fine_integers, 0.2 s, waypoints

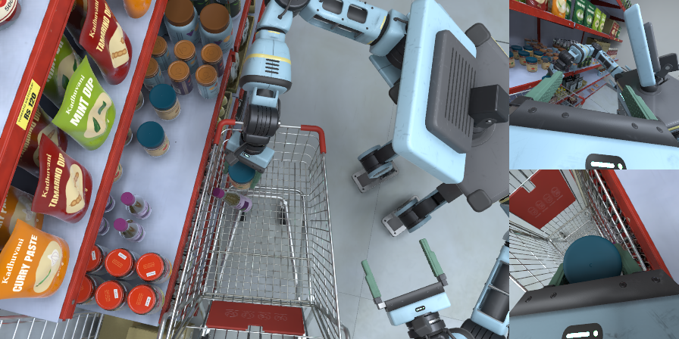R 600 -220 920, 44 23 -87, 49 -87 1, 69. L 459 141 1220, -23 -97 -7, -97 22 11, 110. Camera 737 68 2257, -13 -21 -97, -85 53 0
59968,-22043,92000,-28306,-7398,-7540,6936,45942,14077,121998,11427,-12917,9345,11000

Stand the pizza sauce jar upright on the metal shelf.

62134,-22418,92990,-29140,-5231,-7750,5939,45944,14087,121985,11431,-12917,9343,11000
